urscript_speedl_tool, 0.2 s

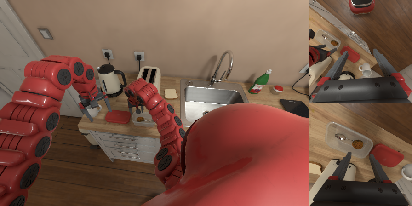R -111 673 505, -3 99 16, -98 0 -21, 57. L -253 503 364, 0 100 0, -79 0 -61, 80. Camera 778, 0 76 65, 100 0 0

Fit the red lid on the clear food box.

speedl(in_tool([-0.030, 0.049, 0.020, -0.25, 0.01, -1.30]), a=5) # right
rq_move(63) # right
speedl(in_tool([0.000, 0.000, 0.000, 0.00, 0.00, 0.00]), a=5) # left
rq_move(0) # left
